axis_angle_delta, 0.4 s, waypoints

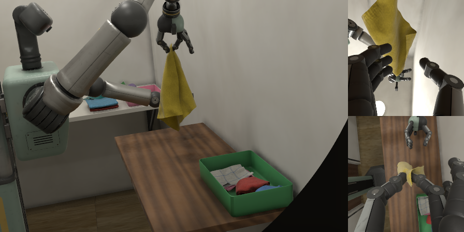R 535 45 449, 2 50 -86, 100 -9 -3, 0, tips 0 -6 146, 23 78 145, 0 8 148, -23 78 145. L 600 190 222, -15 -98 16, 99 -15 0, 48, tips 0 34 145, 23 -33 147, 0 -32 147, -23 -32 146. Base. Camera 53 -1603 686, 27 92 -27, 95 -30 -9

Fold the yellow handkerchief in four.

right position: -0.1 0.0 0.0; gripper: 0.0; thumb: 0.0 1.0 -0.5; index: 0.0 0.0 0.0; middle: 0.0 -1.7 -0.8; ring: 0.0 0.0 0.0
left position: 0.9 -2.5 0.0; rotation: -0.04 -0.03 -1.00 6.2; gripper: 3.9; thumb: 0.0 -0.5 0.0; index: 0.0 0.5 0.0; middle: 0.0 0.5 0.0; ring: 0.0 0.5 0.0
base: 0.0 0.0 0.0
